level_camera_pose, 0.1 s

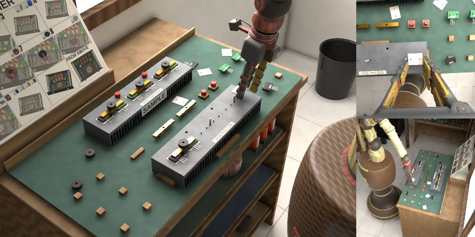R 170 786 997, -13 99 11, 61 0 79, 39. Base. Camera 890, -1 67 74, 100 2 0
R542696499487599511561500579039 B500500500

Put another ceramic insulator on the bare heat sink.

R543698499487599511561500579035
